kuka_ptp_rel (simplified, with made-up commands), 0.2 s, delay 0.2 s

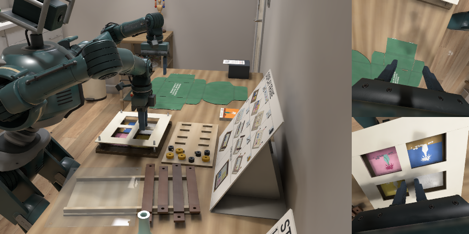R joints 115 3 -109 102 -67 69 -90, 352 56 54, 0 0 -100, 0 100 0, 21. L joints 145 83 -121 120 -73 107 -53, 327 377 155, 0 0 -100, -100 0 0, 67. Torso joints 257. Base. Camera 660 -1060 588, -16 90 -40, 99 17 0

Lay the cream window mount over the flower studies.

R: PTP_REL {A1 -0.43, A2 -0.14, A3 -0.39, A4 0.07, A5 -0.51, A6 -0.44, A7 0.21}
R: GRIP(9.7)
